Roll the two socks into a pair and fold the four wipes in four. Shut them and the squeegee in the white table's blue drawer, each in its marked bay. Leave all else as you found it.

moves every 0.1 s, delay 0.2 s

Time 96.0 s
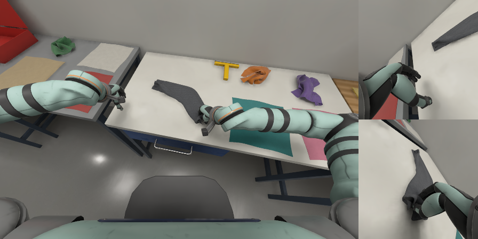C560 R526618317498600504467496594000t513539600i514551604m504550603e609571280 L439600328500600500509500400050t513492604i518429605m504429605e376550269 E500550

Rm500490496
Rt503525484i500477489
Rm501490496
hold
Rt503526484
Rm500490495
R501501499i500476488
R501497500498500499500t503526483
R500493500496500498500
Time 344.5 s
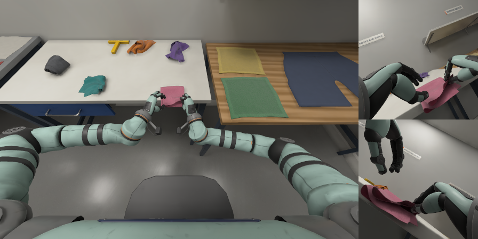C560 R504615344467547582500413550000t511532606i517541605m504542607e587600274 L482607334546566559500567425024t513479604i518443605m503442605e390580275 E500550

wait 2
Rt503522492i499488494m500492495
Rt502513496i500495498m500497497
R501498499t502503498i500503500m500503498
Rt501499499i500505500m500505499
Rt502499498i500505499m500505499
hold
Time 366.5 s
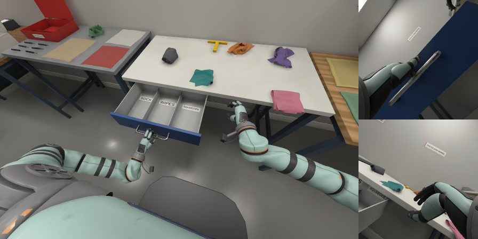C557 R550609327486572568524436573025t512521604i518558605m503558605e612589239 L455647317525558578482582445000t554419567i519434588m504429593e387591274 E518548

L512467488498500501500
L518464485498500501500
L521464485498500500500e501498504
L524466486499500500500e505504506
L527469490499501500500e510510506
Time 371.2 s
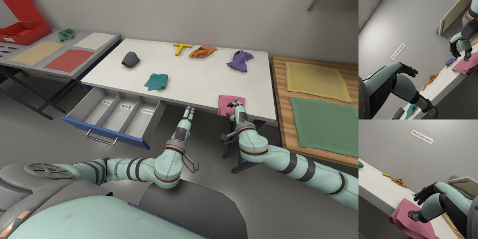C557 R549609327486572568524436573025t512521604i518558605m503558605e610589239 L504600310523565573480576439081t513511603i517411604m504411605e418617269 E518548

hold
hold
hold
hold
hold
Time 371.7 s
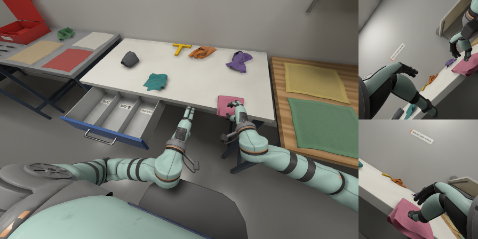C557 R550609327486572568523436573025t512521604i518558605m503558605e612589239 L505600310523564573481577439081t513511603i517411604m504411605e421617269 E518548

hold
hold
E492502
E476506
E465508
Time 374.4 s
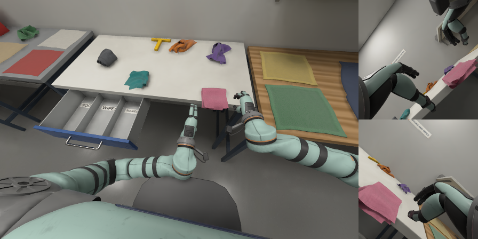C559 R559603327502576564513436576025t512521604i518558605m503558605e620580246 L513608315514554583491584447073t513502606i517417606m504415605e429618263 E510550

R534486483497502499500e521464475 L533520509509501498500t500499500i500503500m500504500
R532486482496501500500e519459473 L533519510510500498500t500503499m500503500
R528486483496500500500e514459475 L531518511510500498500m500502500
R518490487497500500500e509469482 L523514514509501499500t500503498i500500499
R509494493497500500500 L514509517507501499500t500500499i500502499m500503500
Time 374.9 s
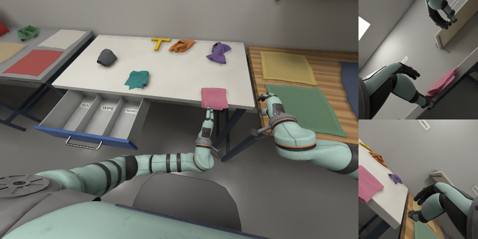C559 R578596319510580559514440579025t512521604i518558605m503558605e629563234 L531618321516537591494593463066t513499606i517421606m504420605e446618266 E510550

R503495498 L508504520504500499500t500498500i500503500
L506501520502500499500t500496500i500503500m500503500
L505499521502501500500t500491501i500505501m500503500
L503499521t500500499i500501500m500501500
L502499517501500499500t499500500m500501500e509490512
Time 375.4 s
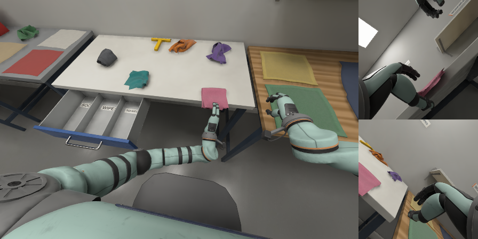C560 R582594316510582557514443581025t512521604i518558605m503558605e632553228 L539622331517527595495596473061t513498605i517424606m504424605e458613270 E510550

L501498511t500492500i500506500m500504500e508491510
L500498505t500499500i501500500m499500500
L499498501t500495500i500502500m500502500
Lt500504500i500497500m500498500
hold
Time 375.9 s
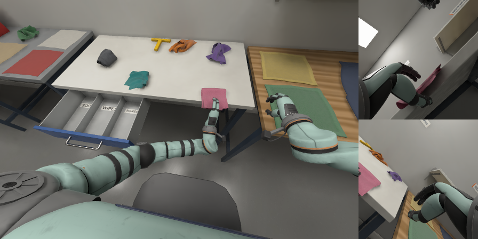C559 R582594316510582557514443581025t512521604i518558605m503558605e632553228 L540622339517526595496597475053t513493605i518428606m504427605e462610275 E510550

hold
hold
hold
R498498499
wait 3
Lt500499500i500501500m500501500
Lt500498500m500502500
Lt500501500i500499500m500501500
Lt500500499i500499500m500501500
Lt500492500i500505500m500503500
Lt500501500i500498500m499500500
Lt500494500i500503500m500502500
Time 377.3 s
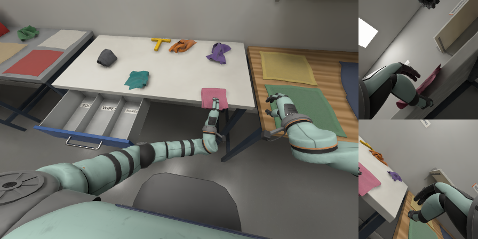C559 R582594316510582557514443581025t512521604i518558605m503558605e632553228 L540622339517526595496597474057t513496605i518426606m504427605e462610275 E510550

Lt500503500i500499500m500498500
Lt500499500i500502500m500501500
L498498499t500501500i500498500
Lt500495500i500501500m500503500
L499498499t500501500i500499500m500501500
Lt500500499i500501500
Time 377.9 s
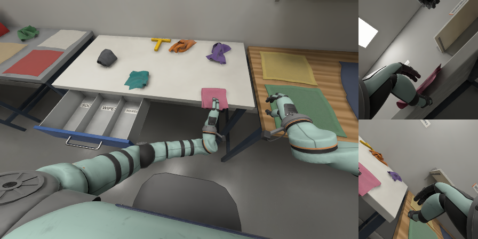C559 R582594316510582557514443581025t512521604i518558605m503558605e632553228 L540622339517526595496597474052t513492605i518427606m503429605e461610275 E510550

Li500501500
hold
Li500502499
Lt500494500i500500499m500502499
Lt500498501m500502500
L499498499t500499500i500501500m500501500
Lt500493500i500507500m500503500
Lt500498500i500503500m500502500
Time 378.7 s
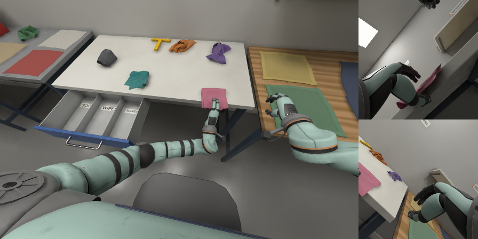C559 R582594316510582557514443581025t512521604i518558605m503558605e632553228 L540622339517526595496597474046t513489605i518429605m503431605e461610275 E510550

L499498499m500501500
Lt500493499i500505500m500504500
Lt500501500i500502500m500502500
L498498499t500499500m500501500
Lt500494499i500504499m500503499
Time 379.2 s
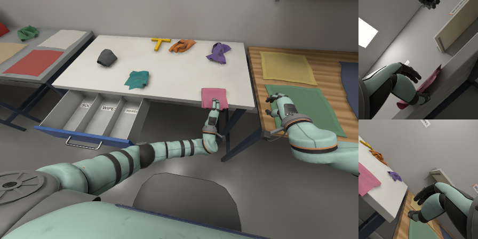C559 R582594316510582557514443581025t512521604i518558605m503558605e632553228 L540622338517526595496597474036t513483604i517435605m503435605e461610275 E510550

L499497499t500497500i500505500m500505500
hold
L499498499t500498500i500501500m500500501
Lt501490498i500505499m500502499
Lt500498500i500503500m500503500
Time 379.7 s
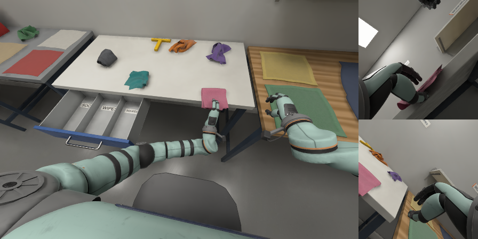C559 R582594316510582557514443581025t512521604i518558605m503558605e632553228 L540621338517526595496597474029t513481604i517440605m503439605e461610275 E510550

L499498499t500498500
Lt499503501i500499501m500501501
Lt500499500i500501500m500501500
L499498499t500493498i500505499m500503499
L499497499t500501500i500501500m500501500
Lt500496499i500503499m500502499
Lt500503501i500500501m500501500
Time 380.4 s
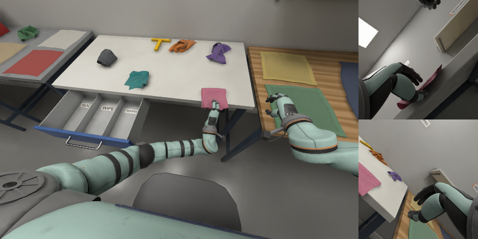C559 R582594316510582557514443581025t512521604i518558605m503558605e632553228 L540621338517526595496597474020t513475604i517444605m504443605e461610275 E510550

Lt500498500i500502500
Lt501492498i500506498m500503499
Lt500501500i500501500m500499500
Lt500496499i500503499m500502500
Lt499504502i500498501m500500501
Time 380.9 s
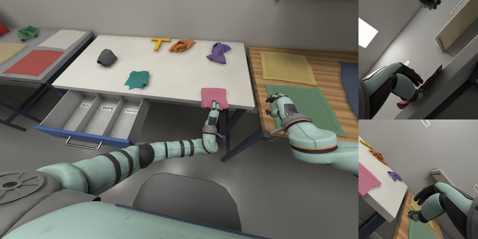C559 R582594316510582557514443581025t512521604i518558605m503558605e632553228 L540621338517526595496597474011t514471603i517449604m504445604e461610275 E510550

Lt500502501m500499501
Lt500495499i500503500m500502500
Lt500501500i500498500m500501500
Lt500494498i500503499m500503499
Lt500503501i500499501m500502500
Li500498501m500499500
L498497499t500497500i500501500m500501500
Lt500499501i500503500m500503500
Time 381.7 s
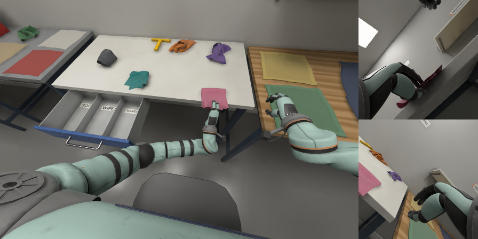C559 R582594316510582557514443581025t512521604i518558605m503558605e632553228 L540621338517526595496597474009t513470603i517449604m504448605e461610275 E510550

L499498499t500496499i500504499m500502500
Lt500501501i500500501
Lt500498500i500501500
Lt500492497i500505498m500503499
Lt501484494i500511496m500506498
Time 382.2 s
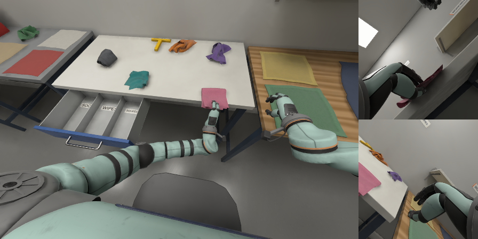C559 R582594316510582557514443581025t512521604i518558605m503558605e632553228 L540620338517526595496597474007t513469604i517451605m504449605e461610275 E510550

L499497499t502484494i500510496m500506498
hold
Li499511496
Lt501486494m500505498
hold
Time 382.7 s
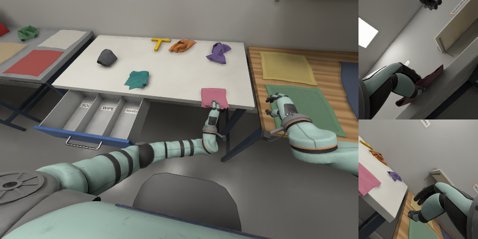C559 R582594316510582557514443581025t512521604i518558605m503558605e632553228 L540620338517526595496597475001t514465603i518452605m503452604e461610275 E510550

hold
hold
Lt501485494
Li499512496
Lm501505498
Li499512495m501506498
Li498513495
Lt501484493
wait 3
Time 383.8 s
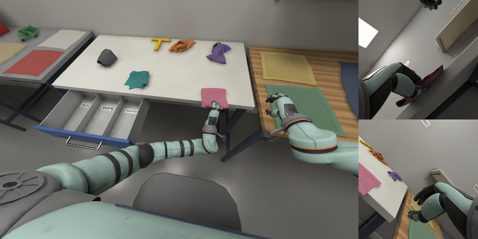C559 R582594316510582557514443581025t512521604i518558605m503558605e632553228 L540620338517526595496597475001t513465604i517452605m504452605e461610275 E510550

L498490500496500501500
L497481500492500502500
L495473499488500502500
L492467498485500502500
L489466497484500502500e487500506
L486468497485500503500
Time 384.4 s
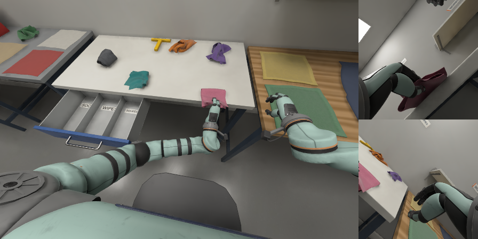C560 R582594316510582557514443581025t512521604i518558605m503558605e632553228 L539614338516537591493593463001t513465604i517452605m504452605e456610277 E510550

L478469497487500503500
L470469495488500502500
L461470494488499502500e482504497
L454472494488499502500e481504496
L450476496489499502500e481505493
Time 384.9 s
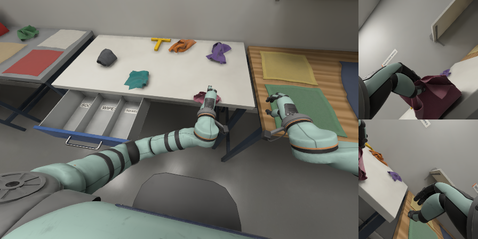C560 R582594316510582557514443581025t512521604i518558605m503558605e632553228 L528597336514562577489578439001t513466604i516452605m504452605e448611277 E510550

L449481498489499502500e482505492
L450488500490499502500e479504492
L451495502493499502500e474503492
L450498504495499501500e468501492
L449499504496499501500e462499491
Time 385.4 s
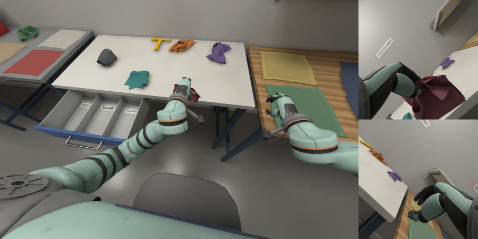C560 R582594316510582557514442581025t512521604i518558605m503558605e632553228 L502587334512578562486563424001t513466604i516452605m504452605e437614274 E510550

L448500505497499501500e458495489
L447500505498499500500e454492487
L445500506498499500500e452488485
L445501506497499501500e452484482
L446501506497499501500
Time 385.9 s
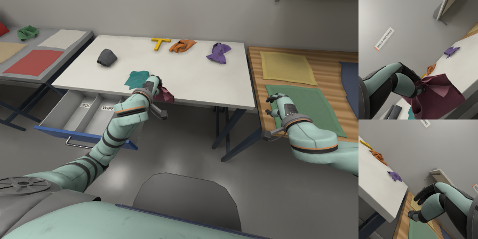C560 R582594316510582557514443581025t512521604i518558605m503558605e632553228 L475587337511582556485557419001t513466604i516452605m504452605e415612268 E510550

L447501507497500501500
L448501507497500501500
L448501507497499501500
L450502507
L452502508498500500500
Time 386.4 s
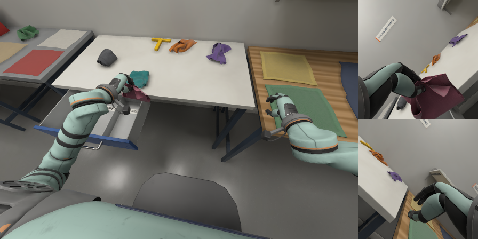C560 R582594316510582557514442581025t512521604i518558605m503558605e632553228 L445588341510585551484552416001t513466604i516452605m504452605e390601256 E510550

L451503508
L451505508499499501500
L451507508499499501500
L452508509499499501500
L454510509499499501500
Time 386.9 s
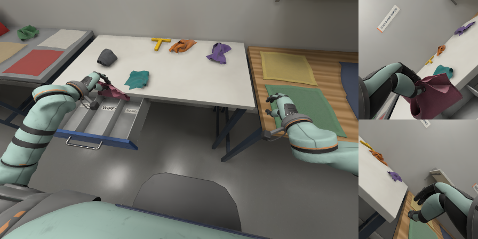C559 R582594316510582557514442581025t512521604i518558605m503558605e633553228 L418591346509587548484549414001t513466604i516453605m504452605e377589244 E510550

L457512508498500500500e492486495
L462513506
L468513506499500501500
L474516505
L479520504499499501500
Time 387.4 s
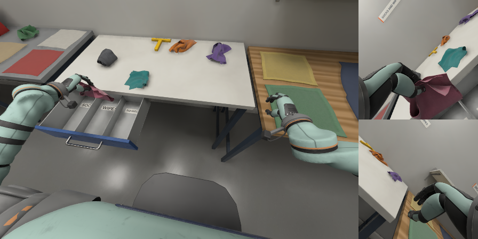C560 R582594316510582557514443581025t512521604i518558605m503558605e633553228 L393598351509589545484546413001t513466604i516453605m504452605e371580240 E510550

L483525504
L486528504499500500500
L490523502499500500500
L495515501
L498507500
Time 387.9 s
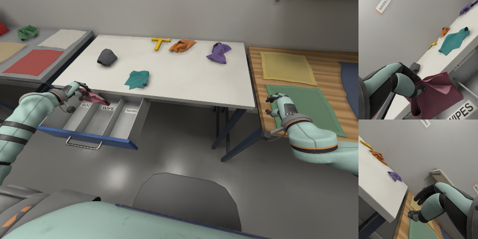C560 R582594316510582557514443581025t512521604i518558605m503558605e633553228 L382611354508590544484545412001t513466604i516453605m504452605e372580242 E510550

L500501499
hold
hold
hold
hold
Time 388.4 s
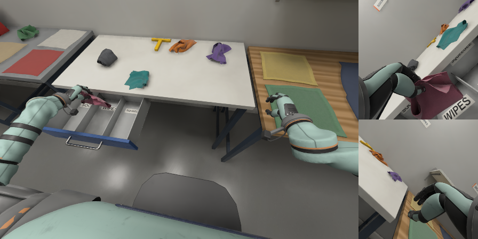C560 R582594316510582557514442581025t512521604i518558605m503558605e633553228 L380615354508590543484544412001t513466604i516453605m504452605e373582242 E510550

L501498499
L502498499
hold
hold
L500498499
hold
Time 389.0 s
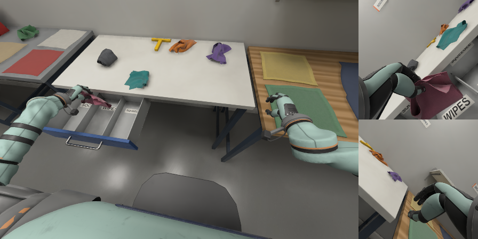C560 R582594316510582557514443581025t512521604i518558605m503558605e633553228 L381615354508590543484544412001t513466604i516453605m504452605e373582242 E510550

hold
L501506502
L501515506501500500500
L500522507502500500500
L500525506502500500500
L500524501
L499522496499500500500
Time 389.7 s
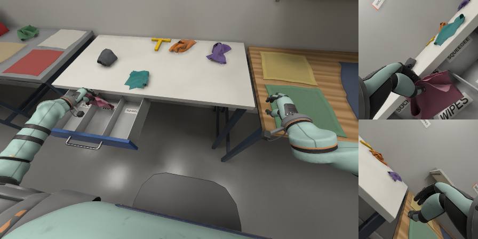C560 R582594316510582557514443581025t512521604i518558605m503558605e633553228 L381624357508589545484546412001t513466604i516453605m504452605e375586245 E510550

L498518491497500501500
L498516487496500501500
L498514483494500501500e500502491
L497512480493500501500e497498490
L497511479492500501500e495494490
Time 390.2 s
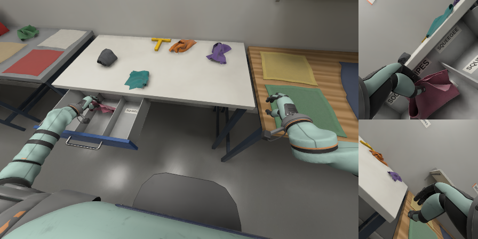C560 R582594316510582557514443581025t512521604i518558605m503558605e633553228 L380635353508591541484542411001t513466604i516453605m504452605e378591244 E510550

L497511479492500502500
L497511480491500502500
L497510483491500502500
L498511490492500501500
L500512497494500501500
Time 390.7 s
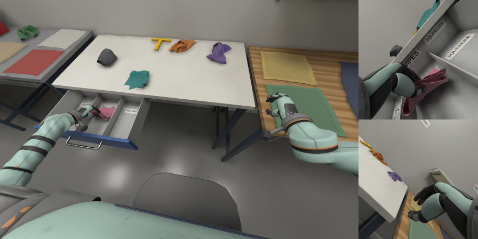C560 R582594316510582557514442581025t512521604i518558605m503558605e633553228 L378643342505596526483527405001t513466604i516453605m504452605e376589239 E510550

L501510501496500501500
L501506503497500500500
L500502502498500500500
hold
hold
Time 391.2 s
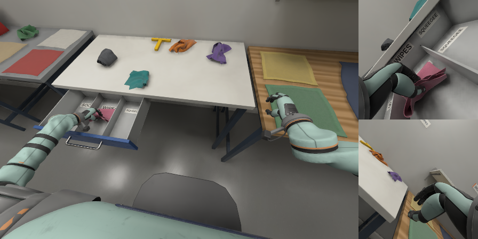C560 R582594316510582557514443581025t512521604i518558605m503558605e633553228 L378648341504598517482518403001t513466604i516453605m504452605e376589241 E510550

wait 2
Lt502485494i500511496
Lt501493497i501506498m500502499
Lt500502500i501500499m500499500
Lt500505501i501497500m500498501
L501498499499500500500t500509501i500494500m499494500
Lt500506500i500496500m499497500
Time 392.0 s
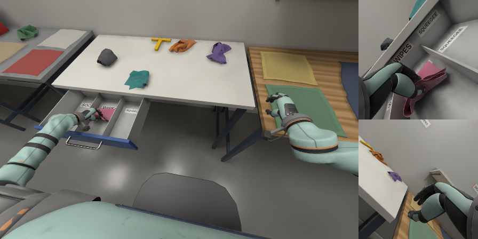C560 R582594316510582557514443581025t512521604i518558605m503558605e633553228 L378649341503599517483517403003t513467604i518453605m504452605e376588242 E510550

L500497499t500507500i500494500m500494500
Lt500502500i500498500m500498500
L500498499499500501500t500505500i500494500m500494500
Lt500503500i500497500m500498500
Lt500506500i500494500m500494500
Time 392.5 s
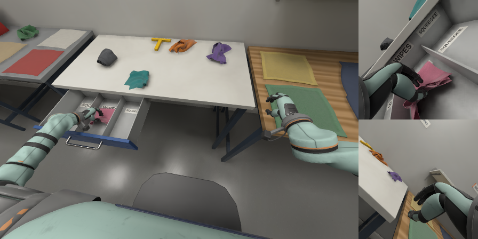C560 R582594316510582557514443581025t512521604i518558605m503558605e633553228 L378648341503599516483516403018t513476604i518446605m503446605e376588242 E510550

L501497498t500503500i500498500m500498500
L500497498499500500500t500506500i500494500m500494500
Lt500502500i500498500m500498500
L501498499t500507500i500494500m500493500
L501497499499500500500t500502500i500498500m500498500
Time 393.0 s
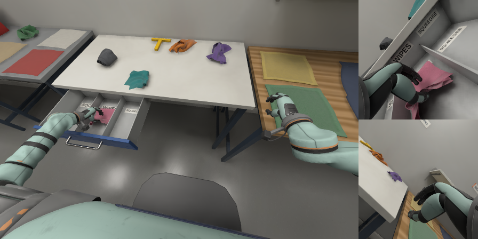C560 R582594316510582557514442581025t512521604i518558605m503558605e633553228 L378648341502599514482514403031t513482604i518439605m503439605e375587242 E510550

Lt500507500i500493500m500493500
L500497499499500500500t500502500i500498500m500498500
L500497498499500500500t500507500i500493500m500494500
L500497498499500500500t500502500i500498500m500499500
L500497498499500501500t500507500i500494500m500494500
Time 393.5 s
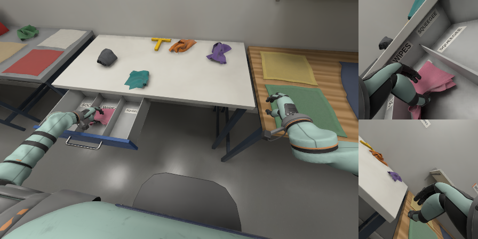C560 R582594316510582557514443581025t512521604i518558605m503558605e633553228 L378647341502599512482513402043t512488604i518433605m503433605e375586243 E510550

L500497498498500501500t500502500i500499500m500498500
L500497497t500507500i500494500m500493500
L500496498499500500500t500502500i500498500m500498500
L500496498499500500500t500507500i500493500m500493500
L500495497499500500500t500503500i500498500m500498500
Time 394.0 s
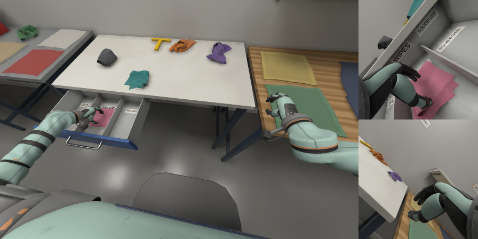C560 R582594316510582557514443581025t512521604i518558605m503558605e633553228 L378647340502600510482510402057t512495605i518426605m503426605e374585243 E510550

L500495497499500500500t500507500i500493500m500493500
L500494498499500500500t500503500i500497500m500497500
L500490498t501506500i500494500m500494500
L501485498t501503500i500497500m500497500
L502478498501500500500t500504500i500496500m500496500
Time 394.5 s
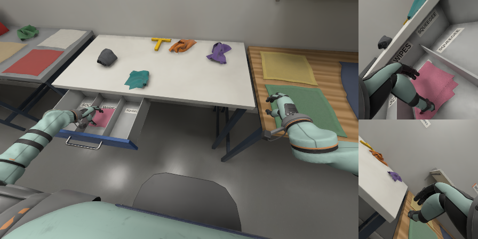C560 R582594316510582557514443581025t512521604i518558605m503558605e633553228 L377644339502600508482508402070t512502605i518419605m503419605e373583243 E510550

L502472498502500500500
L502474498502500500500
L502480498
L501489499
hold
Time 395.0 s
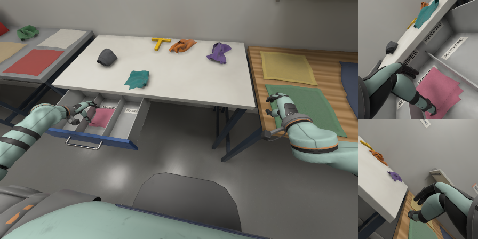C560 R582594316510582557514442581025t512521604i518558605m503558605e633553228 L378633338501600510482510402079t512507604i518414605m503415605e370577240 E510550

hold
hold
L501492499501500499500t500497501i500501500
L501486499502500499500t500491502i500505501m501502500
L502481499502500500500t500497500i500504500m500503500
L503478500502500500500t500492501i500505501m500503500
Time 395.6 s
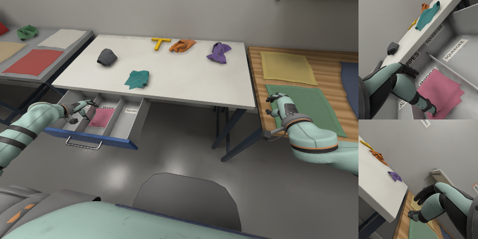C560 R582594316510582557514443581025t512521604i518558605m503558605e633553228 L378630338502599510483511402079t512506604i518415605m503415605e369575240 E510550

L504476501502500500500t500503499i500499499
L505477502502500500500t500500499i500502499m500505500
L507477503503500499500t500500499
L508478503i500504500m500505500
L511477505502500500500t500497500i500505500m500505500e499495505
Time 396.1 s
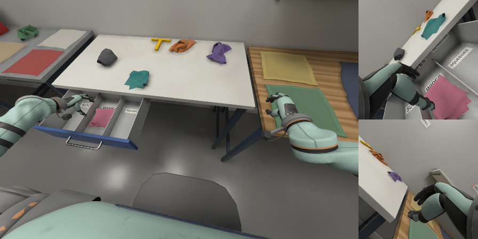C560 R582594316510582557514442581025t512521604i518558605m503558605e633553228 L380619339502599514483514403069t513501605i518420606m503419605e367569238 E510550

L516476508t500496500i500506500m500505500
L524476512t500496500i500505500m500505500
L531476516t500496500i500505500m500505500
L536477519t500496500
L539479522t500496500i500504500m500504500
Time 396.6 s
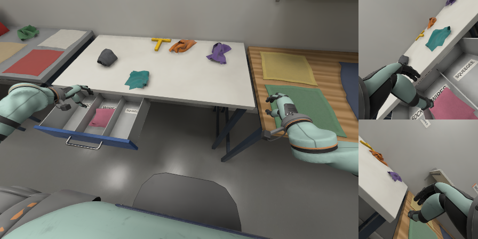C559 R582594316510582557514442581025t512521604i518558605m503558605e633553229 L388608344503599517483517403057t513497605i518427605m503427605e366565243 E510550

L536485525t500496500i500503500
L532492526498501500500t500496500i500503500m500503500
L528497529496500500500t500496500e517512542
L525499531495500500500t500496500i500502500m500502500e521517542
L520500526496501500500t500492499i500506499m500504499
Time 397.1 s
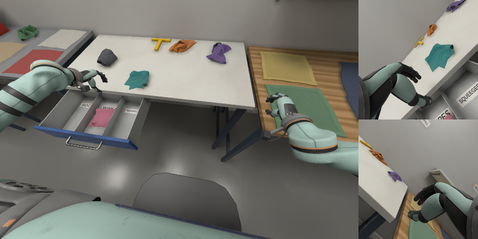C560 R582594316510582557514443581025t512521604i518558605m503558605e633553228 L407599357502599515483515403046t513491605i518433605m503432606e369561261 E510550

L514501519498500500500t500499500i500501500m500501500
L507500509499500500500t500500499
Lt500502500
hold
hold
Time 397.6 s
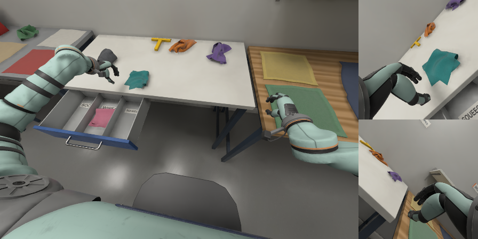C560 R582594316510582557514443581025t512521604i518558605m503558605e632553228 L417600369502600508482508402038t513486604i518435605m503435605e378567276 E510550

hold
hold
hold
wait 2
L504499503t500501500i500498500m500498500
L509499507499500501500t500502500i500497500m500497500
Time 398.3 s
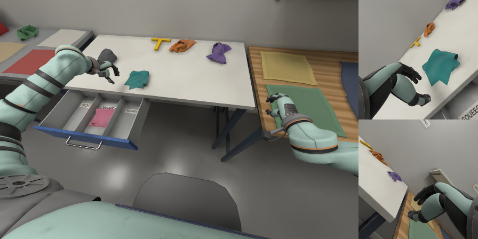C560 R582594316510582557514443581025t512521604i518558605m503558605e633553228 L417600369502600508482509402040t513487604i518435605m503435605e378567276 E510550

L513500511t500504500i500496500m500496500
L515501513499500500500t500502500i500498500m500498500
L516502514499500500500t500505500i500495500m500495500
L516504513498500501500t500502500i500498500m500498500
L515505513t500506500i500494500m500495500
